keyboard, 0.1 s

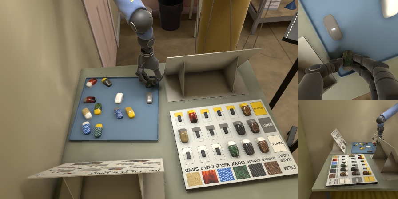R -50 858 793, 0 100 0, -88 0 48, 24, tips 0 -24 177, 15 22 178, -15 22 178. Base. Camera 886, -5 79 61, 100 6 0

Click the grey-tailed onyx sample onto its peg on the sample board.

> r4 x16
